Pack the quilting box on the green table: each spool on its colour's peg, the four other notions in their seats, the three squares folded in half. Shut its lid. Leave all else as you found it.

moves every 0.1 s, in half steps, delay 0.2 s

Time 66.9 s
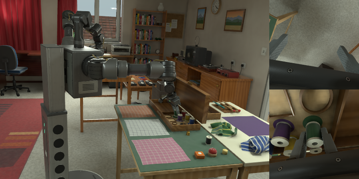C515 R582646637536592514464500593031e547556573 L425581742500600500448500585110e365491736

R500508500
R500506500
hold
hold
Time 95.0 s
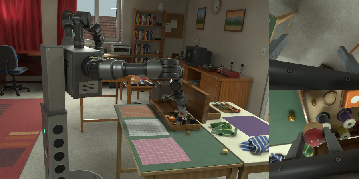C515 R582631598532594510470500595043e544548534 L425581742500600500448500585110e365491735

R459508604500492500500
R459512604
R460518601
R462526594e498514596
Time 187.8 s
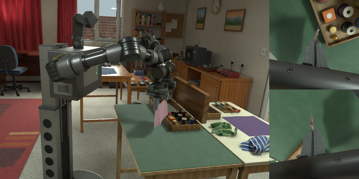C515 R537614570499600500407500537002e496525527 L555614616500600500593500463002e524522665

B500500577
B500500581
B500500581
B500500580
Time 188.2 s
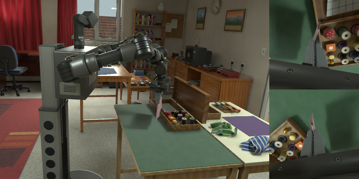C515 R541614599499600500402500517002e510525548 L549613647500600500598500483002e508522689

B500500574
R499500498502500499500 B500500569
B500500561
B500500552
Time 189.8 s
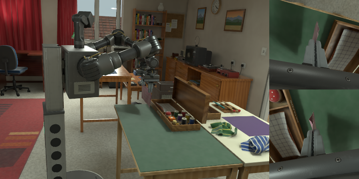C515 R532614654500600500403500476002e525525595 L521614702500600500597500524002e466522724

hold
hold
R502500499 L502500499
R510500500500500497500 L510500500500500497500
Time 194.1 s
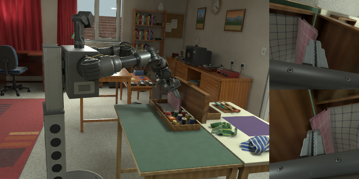C515 R586624663551585511417553481002e525544604 L576624711551585511583448518002e481545709

R475532493 L475534493
R474532494 L474530494
R471528494 L471530494
R468528494 L468526494e485514531
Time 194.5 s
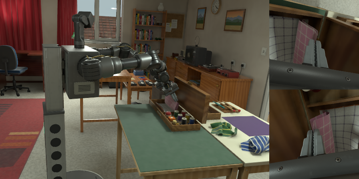C515 R583631662551585511417553481002e526548602 L572631710551585511583448519002e480548713

R467526492 L467526492e486510528
R467526492 L468524494e486508525
R467526492 L468526494
R469526491 L468524494
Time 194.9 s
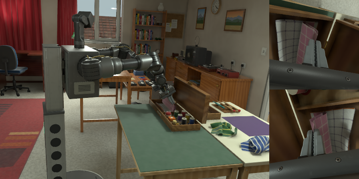C515 R577636661551585511417553481002e528549600 L566636709551585511583448519002e477550718

R470524492 L467526492
R470524492 L468524494
R465524493 L467524492
R467522492 L467522492
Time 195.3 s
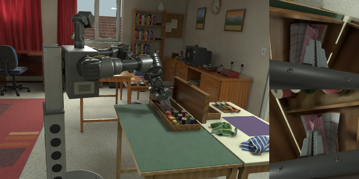C515 R571641660551585512417553481002e528551599 L560641708551585511583447519002e475551722

R468520494 L470520492
R474516494 L473516493
R479512495 L479512495
R484508495 L483510497
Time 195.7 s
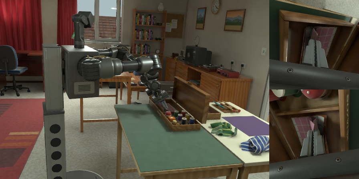C515 R565645658551585511417553481002e529553599 L554645706551585511583447519002e473553725

R490506497 L492506499
L496502498
hold
hold
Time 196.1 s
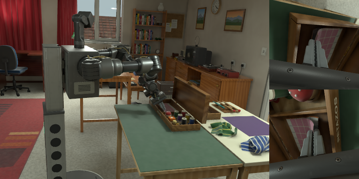C515 R562647658551585512417553481002e529554599 L551647706551585511583448519002e472554727

hold
R499500498500500500516 L500500500500500500516
hold
hold
hold
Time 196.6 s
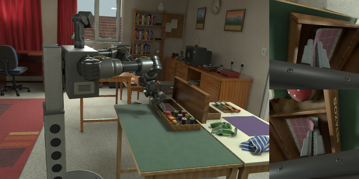C515 R562647658551585511417553481007e529554599 L551647706551585511583448519014e472554727

R498496501 L497496500
R496492501 L494492499
R492484499 L492484499
R488480497 L488480497
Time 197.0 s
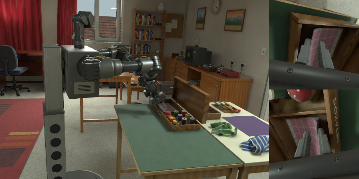C515 R561647658551585511417552481018e529554599 L550647705551585511583448519018e472553727

R484472495e499470498 L484472495
R479464495 L478466494
R474456494 L474456494
R468448494 L469448495e484452512
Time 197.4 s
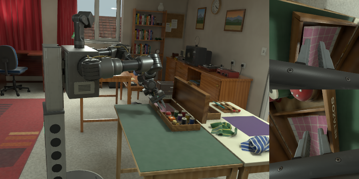C515 R559643657551585512417553481018e529551598 L548643705551585511583448519018e471551728

R464444491 L465442493
R464438491 L464438491
R464440491 L464440491
R467444492e488450501 L467446492
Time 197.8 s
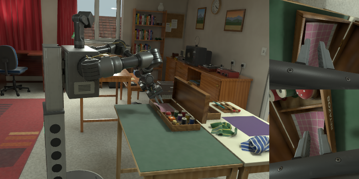C515 R553633656551585512417553481018e529544597 L542633704551585511583447519018e468543731

R471454494e482444506 L473454493
R476462495e480446507 L476462495
R485474496 L485474496
L493486498
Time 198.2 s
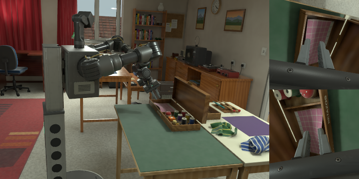C515 R546622654551585512417553481018e526532597 L536623702551585511583447519018e463533734

hold
hold
R500500500
hold
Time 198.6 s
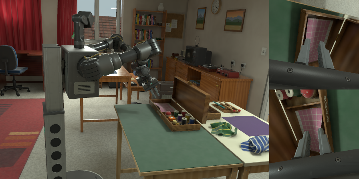C515 R546621654551585511417553481018e525530597 L535621702551585511583448519018e462532734

R497498500
hold
R498500501 L500500500
hold
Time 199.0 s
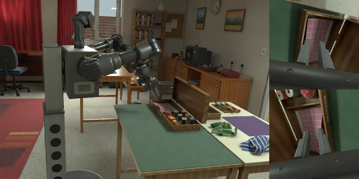C515 R545621654551585511417553481018e525530597 L535621702551585511583448519018e462532734

hold
hold
R502492499497496500500
R504484499493492498500
R507474500489486495500
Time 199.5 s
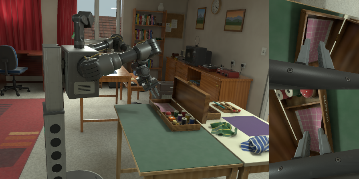C515 R545621654551585511417553481018e525530598 L535621702551585511583448519018e462532734

R511470502485482493500
R518464501481476491500
R526460501479472491503
R531458502477470489500
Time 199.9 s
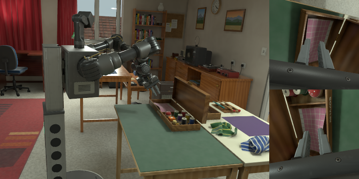C515 R547616654553584510421553469018e524527598 L535621702551585511583448519018e462532734

R534460502477470489509
R537462503477470489500
R538462505479470491507
R541464505479470491500
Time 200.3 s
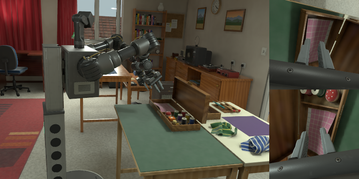C515 R553608655556582508433552447027e521522598 L535621702551585511583448519018e462532734

R541466505477470489506e487476499
R542468504477470489500e487478502
R541470505477470489507
R544470505477470489500
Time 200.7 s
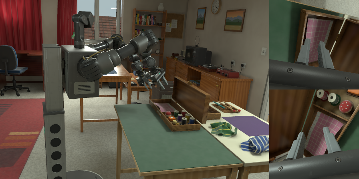C515 R561602656560580508448546428040e520517597 L535621702551585511583448519018e462532734

R545472507477468489507
R545474504477470489500e502498493
R546474506477470489506e509506491
R546474506477470489500e513512488
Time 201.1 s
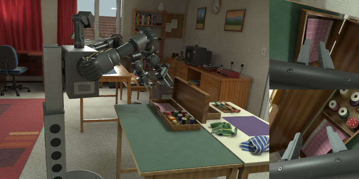C515 R569596657563577509467537413054e518515598 L535621702551585511583448519018e462532734

R546476506477470489507e511512492
R546478506477470489500e509508491
R547478507480470490507e510508493
R547478507477470489500e510512490
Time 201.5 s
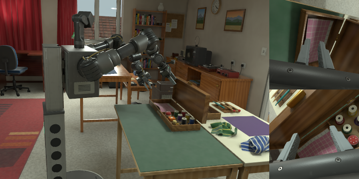C515 R578592658567574510487524404067e520516596 L535621702551585511583448519018e462532734

R547480507477470489506e511516492
R546484509477470489500e508514497
R547486510480472490500e508514497
R544488510485478493500e508518501
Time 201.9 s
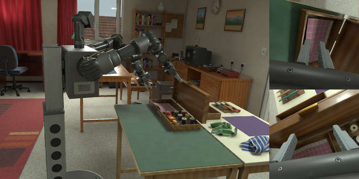C515 R587588659569571513508510401080e521519595 L535621702551585511583448519018e462532734

R542490507491486494500e508520504
R536494506
R526496506499498498500
R515498504
